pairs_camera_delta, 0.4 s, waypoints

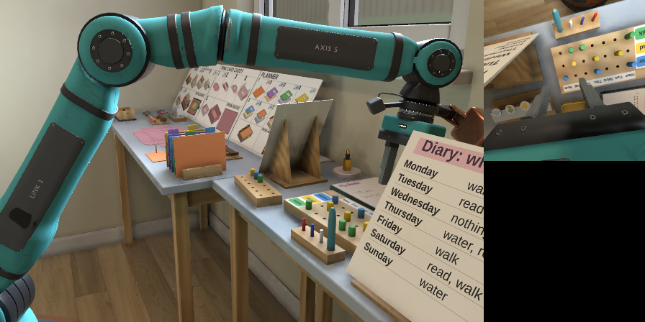R 291 42 812, -20 96 18, -42 -25 87, 56. Camera 404, -2 -96 -28

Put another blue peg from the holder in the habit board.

position x=+0 y=-41 z=-12 rotation rx=-0.1 ry=+0.0 rz=+0.1 grip=+14
